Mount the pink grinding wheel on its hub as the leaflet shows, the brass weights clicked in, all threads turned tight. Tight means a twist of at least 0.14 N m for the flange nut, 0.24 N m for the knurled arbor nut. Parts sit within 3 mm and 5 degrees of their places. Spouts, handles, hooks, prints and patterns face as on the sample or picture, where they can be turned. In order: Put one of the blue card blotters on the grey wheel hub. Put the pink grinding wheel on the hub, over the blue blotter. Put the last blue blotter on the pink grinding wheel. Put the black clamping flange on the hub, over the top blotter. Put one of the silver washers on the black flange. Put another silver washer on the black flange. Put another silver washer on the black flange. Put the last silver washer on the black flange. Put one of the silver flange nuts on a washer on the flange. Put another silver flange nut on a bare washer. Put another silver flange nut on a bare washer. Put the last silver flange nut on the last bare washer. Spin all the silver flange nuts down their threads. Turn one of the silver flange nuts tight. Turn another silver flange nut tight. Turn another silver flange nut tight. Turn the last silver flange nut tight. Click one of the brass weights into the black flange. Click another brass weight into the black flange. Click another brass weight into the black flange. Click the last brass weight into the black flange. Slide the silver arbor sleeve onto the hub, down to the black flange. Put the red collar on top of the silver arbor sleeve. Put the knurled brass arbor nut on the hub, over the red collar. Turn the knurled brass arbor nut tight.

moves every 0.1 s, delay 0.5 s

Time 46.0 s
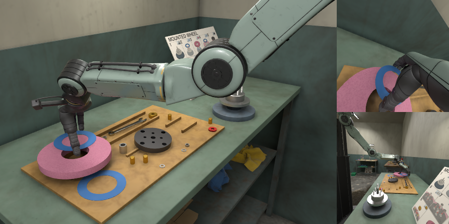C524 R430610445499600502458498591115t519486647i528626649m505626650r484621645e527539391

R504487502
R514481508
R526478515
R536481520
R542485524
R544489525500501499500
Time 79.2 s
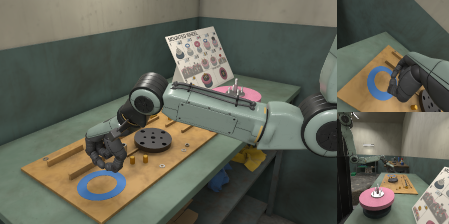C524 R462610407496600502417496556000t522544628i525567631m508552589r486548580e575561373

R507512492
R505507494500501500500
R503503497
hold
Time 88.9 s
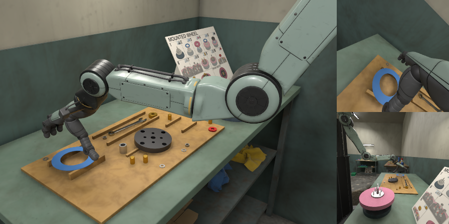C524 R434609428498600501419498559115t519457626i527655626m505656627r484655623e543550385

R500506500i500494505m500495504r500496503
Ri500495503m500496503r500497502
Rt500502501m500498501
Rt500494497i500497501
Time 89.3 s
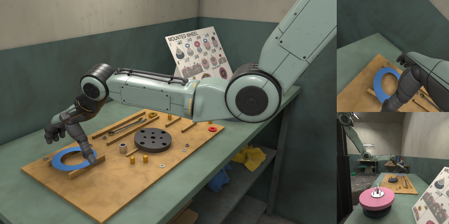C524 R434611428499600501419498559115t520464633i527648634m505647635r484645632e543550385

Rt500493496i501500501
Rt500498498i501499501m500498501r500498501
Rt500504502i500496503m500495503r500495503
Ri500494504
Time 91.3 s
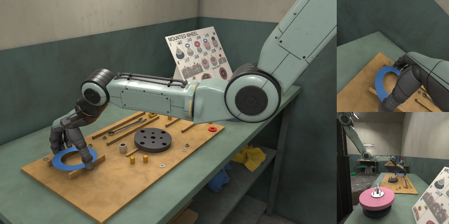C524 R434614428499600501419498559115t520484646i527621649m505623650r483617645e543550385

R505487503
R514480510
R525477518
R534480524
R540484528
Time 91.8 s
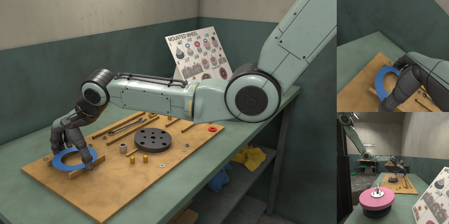C524 R434614428499600501419498559115t520484646i527621650m505623650r483617645e543550385

R543488531
R543490532
R543491531
R543492531
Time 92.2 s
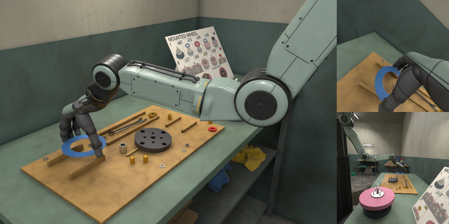C524 R440606432498600501419498559115t520484646i527621650m505623650r483617645e548553386

R543492531
R543491531
R543491531500501499500
R542491531
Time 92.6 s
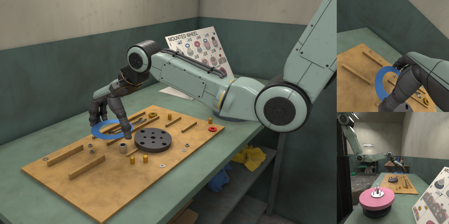C524 R461600447498600501419498559115t520484646i527621650m505623650r483617645e560556387

R542491531
R543491531
R543491531
R543491531
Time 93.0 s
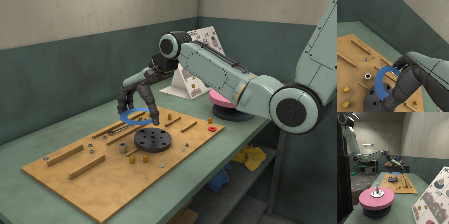C524 R480596461498600501419498559115t520484646i527621650m505623650r483617645e568558388

R543491531
R542490531
R542491531
R543491531500501499500
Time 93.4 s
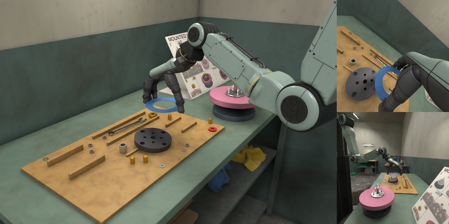C524 R499592475498600501420498559115t520484646i527621650m505623650r483617645e573559391

R543491531
R542491531
R542491531
R543490531
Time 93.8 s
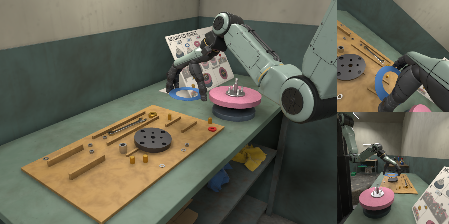C524 R518587489498600501420498559115t520484646i527621650m505623650r483617645e577558397

R543491531
R542492531
R539494528
R535496525
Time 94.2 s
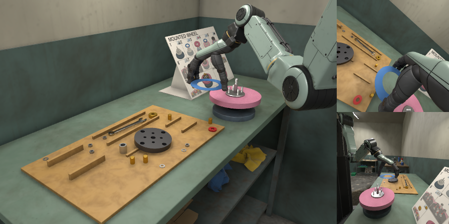C524 R538583503498600501420498560115t520484646i527621650m505623650r483617645e581555407

R524500517
R514503509
R505503503
hold
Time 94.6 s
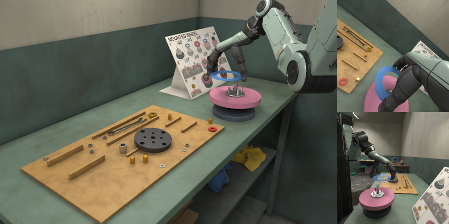C524 R554580515498600501420498560115t520484646i527621650m505623650r483617645e586550419

hold
R500500500
hold
hold
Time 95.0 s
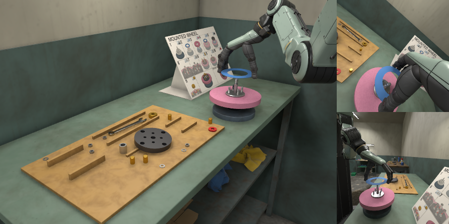C524 R566580523498600501420498560115t520484646i527621650m505623650r483617645e591546425

hold
R499505500500501501500
R499512501
R500521501499500501500
R500527501499500501500
R500529500
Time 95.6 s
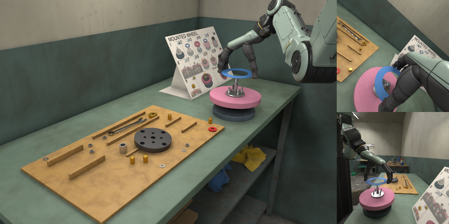C524 R566580523499600501420498560115t520484646i527621650m505623650r483617645e591546425

R500528499
R500521499
R500513500
R500506500
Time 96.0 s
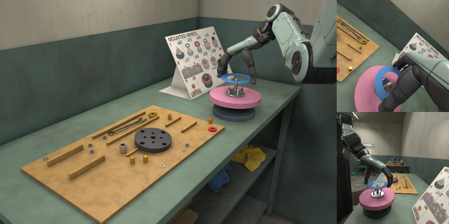C524 R566587523497600500420498561115t520484646i527621650m505623650r483617645e591546425

hold
hold
hold
Ri500499500
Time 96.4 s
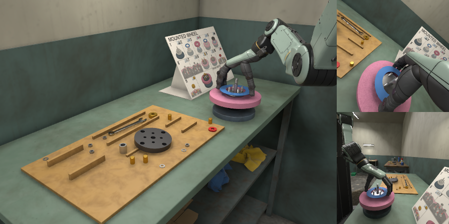C524 R566597523497600500421498561115t520484646i527621650m505623650r483617645e591547423

Rt500499500i500499500m500499500
Ri500501500m500501500r500501500
Rt500499499
Rt500499499i500502500m500502500r500502500
Rt500498498i500504499m500504499r500504500
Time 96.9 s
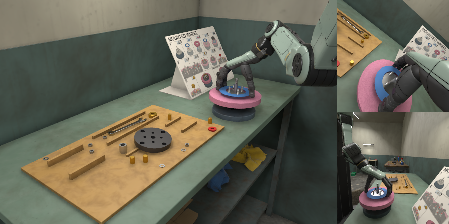C524 R566599523497600500421498561115t520484646i527621650m505623650r483617645e591547423

Rt500495497i500509496m500508497r500511499
Rt500493496i500510494m500510495r500516495
Rt500496497m500507496
Rt500499499
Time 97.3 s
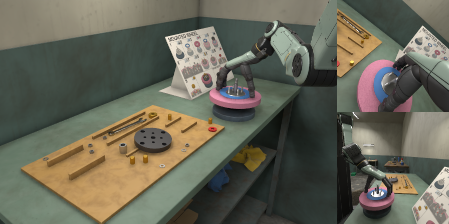C524 R566599523497600500421498561115t520482645i527622650m505624650r483617645e591547423

Rt500501501
Rt500502501
hold
hold
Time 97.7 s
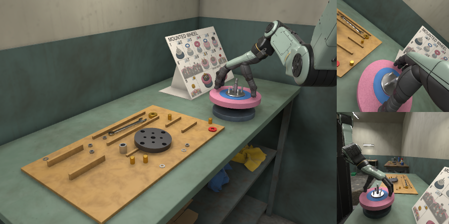C524 R566599523497600500421498561115t520476641i527631645m505633646r483631643e591547423

R499494500t500499500i500501500m500501500r501501499
R497488498500501500500
R490481491500503501500
R482478483499504501500
R472485474499506501500
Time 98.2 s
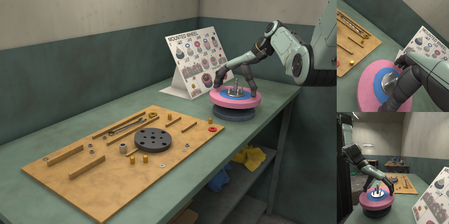C524 R566599523497600500421498561115t520478642i528634643m505635645r483635641e591547423

R465495468499509502500
R463504465498509503500
R463508466498509503500
R463509467499509502500
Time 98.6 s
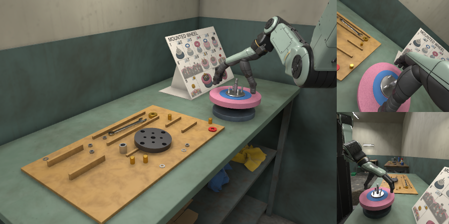C524 R564594522496600500422497563115t520477642i528635643m505636645r484636640e590548421

R464509467499508502500
R463510466499508503500
R463510466499509503500
R463509466499509503500
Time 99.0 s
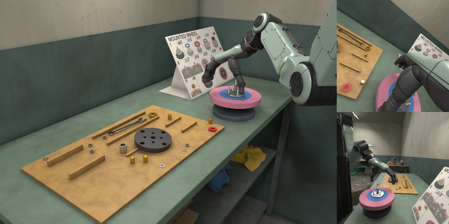C524 R550590509494600499430496571115t520477642i528635643m505636645r484636640e585555408

R464509466500509503500
R464510466500509503500
R463510466499508503500
R463509466499508503500
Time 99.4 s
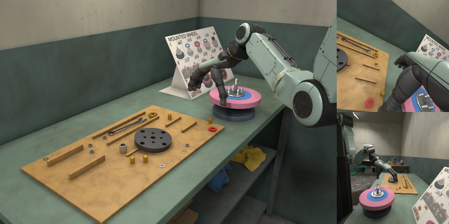C524 R533594494490600499441495581115t520477642i528635643m505636645r484636640e583560392

R463509466499509502500
R464510466500509503500
R464511467500508503500
R468511470499507503500
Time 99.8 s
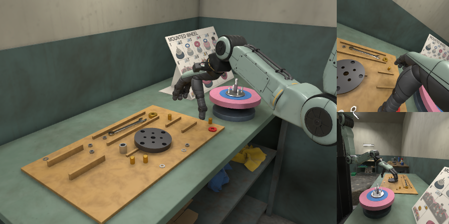C524 R519598480487599500452494587115t520477642i528635643m505636645r484636640e583562380

R472511475499507502500
R481511483500505502500
R490509491
R497505496
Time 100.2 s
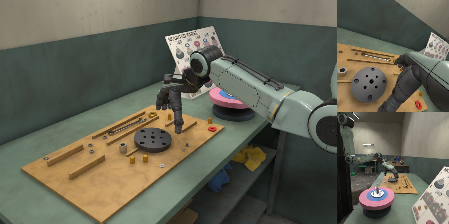C524 R500603463483599502466492594115t520477642i528635643m505636645r484636640e584562375

R499501499499500500500
hold
hold
hold
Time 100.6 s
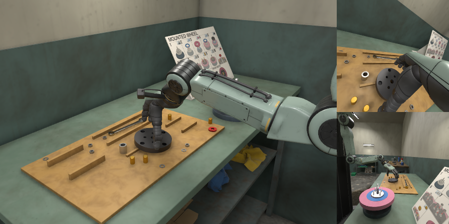C524 R488608452481598505476491597115t520477642i528635643m505636645r484636640e582562374

hold
hold
Rt501505504i503513494m500505501r498505500
Rt501516507i504517491
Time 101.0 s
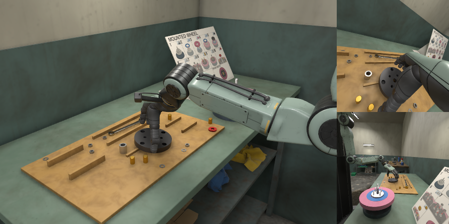C524 R487609451480598504477492597115t520477642i528635643m505636645r484636640e582562374

Rt500517506i503517490m500505500r498505499
Rt499509503i502512491m500506499r499506498
Rm500506500r499506498
Rm500506500
Rm500505499
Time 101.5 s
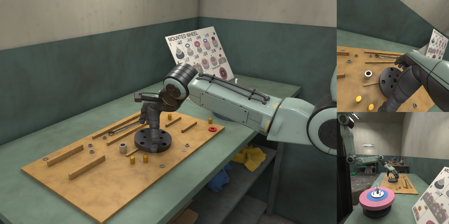C524 R487609451480598504477492597115t520477643i528638642m505637645r484637640e582562374

Ri500501500m500506499
hold
hold
hold
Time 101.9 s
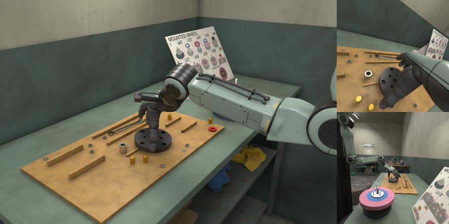C524 R487609451480598504477492597115t519491649i532657630m505646645r482646638e582562374

R499503501500500501500
R499507502500500502500
R499512502
R499515502
R499512501
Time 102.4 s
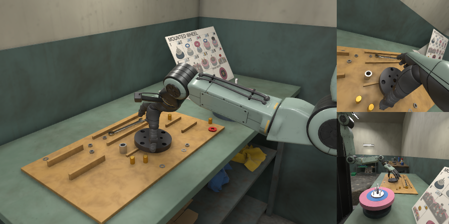C524 R487609451480598504477492597115t519491648i532659630m505653644r481647637e582562374

R500507500
R500503500500500501500
hold
hold
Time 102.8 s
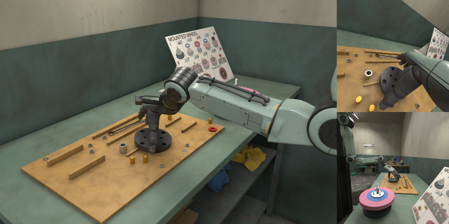C524 R486612452479598504477491597115t519491648i532659630m505653644r481647637e582562374

Rt500501500
hold
hold
Rt500499500m500484506r502481508
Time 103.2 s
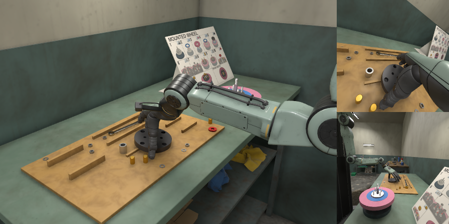C524 R486616452478598504477491597115t519491648i532659630m505653644r481647637e582562375

Rt498505500m500480507
Rt497517502m499480507r500481507
Rt497536503m499480504r500503499
Rt498539503m501491501r502490502
Rt506535503m501480503r502482504
Rt510530502m501477504
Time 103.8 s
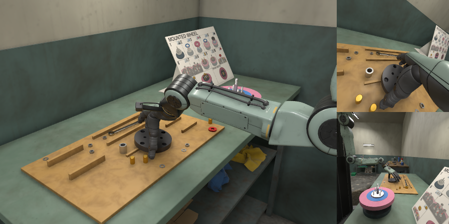C524 R486616452478597504477491597115t519491648i532659630m505650645r482643639e582562374

Rr501480505
R499502500501501500500t498530501m501478504r502483504
Rt484531500m502480503r502486504
Rt474532498r503487503
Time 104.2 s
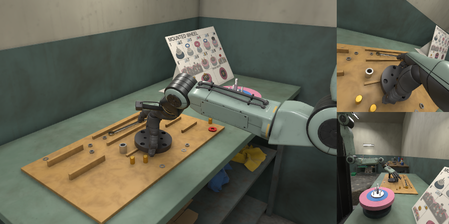C524 R486615452478597503477492597115t517504651i532659630m504636650r482634643e582562375

Rm503480503
hold
R502500500
R503496501
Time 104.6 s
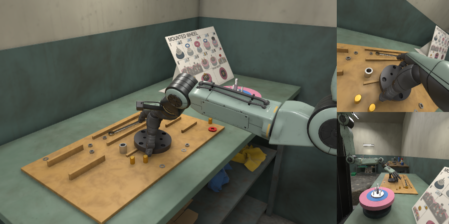C524 R486615452478598503477491597115t527504651i532659630m503634651r481630644e582562374

R504490502
R505482503
R508474507501499500500
R513473511
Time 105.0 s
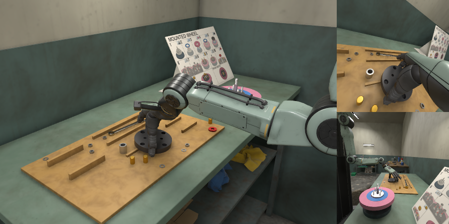C524 R485615452478597504478491597115t512502650i532659630m504634651r482632644e581562375

R520477516t499510499m500494500
R525478522500499499500m500498500
R524484521
R513493511500500499500
